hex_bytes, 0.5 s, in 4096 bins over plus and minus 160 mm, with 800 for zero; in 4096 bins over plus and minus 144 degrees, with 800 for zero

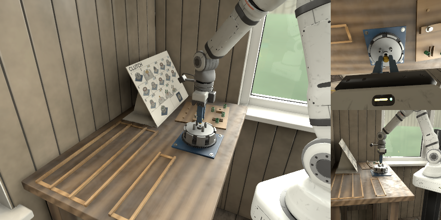R 140 396 745, 0 100 0, 43 0 90, 17. Base. Camera 507, 0 44 90, 100 -1 0

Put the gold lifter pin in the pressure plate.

7FE7F98F7800800804FFF800800800
